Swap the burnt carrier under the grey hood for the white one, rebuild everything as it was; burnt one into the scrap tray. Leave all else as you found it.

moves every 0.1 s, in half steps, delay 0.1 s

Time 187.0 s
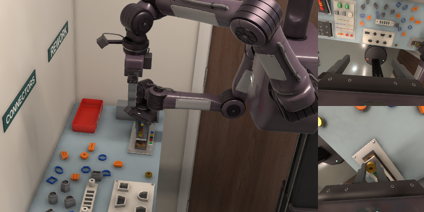C530 R502769648500600500415500553024e587716631 L492657533500600500503500600110e559584493

R503496501501396502500
R503496501501396502500
R502496499502396504500
R503496501502396504500
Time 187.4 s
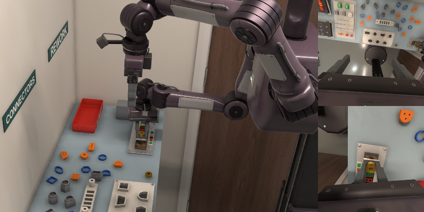C530 R502769648500600500403500475024e590716629 L492657533500600500503500600110e559584493

R503496501502396504500
R503496501502396504500
R503496501502396504500
R503496501503396503500
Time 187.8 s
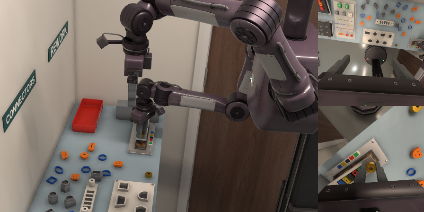C530 R502769648498600500451499413024e592717628 L492657533500600500503500600110e559584493

R503498501503396501500
R503498501503396501500
R503498501503396501500
R503498501504396498500
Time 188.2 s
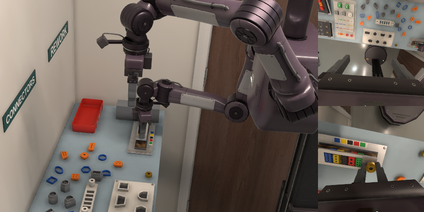C530 R502769648497600499529500404024e591717626 L492657533500600500503500600110e559584493

R503498501504396498500
R503498501504396498500
R503498501504396498500
R503498501504396498500
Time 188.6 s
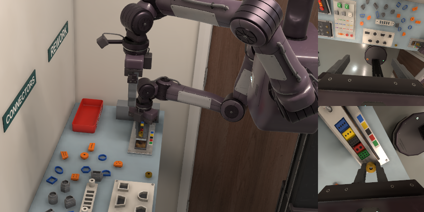C530 R502769648499600499589500454024e587716626 L492657533500600500503500600110e559584493

R503498501502396499500
R503498501503396501500
R503496501503396501500
R503496501502396499500e480494509
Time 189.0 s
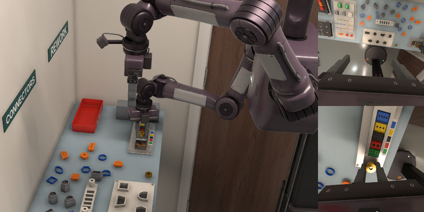C530 R502769648500600500595500532024e583715627 L492657533500600500503500600110e559584493

R503494501501396502500e490496507
R503494501501396502500e493498505
R503492501502396499500e495498504
R503492501500396500500e494498502
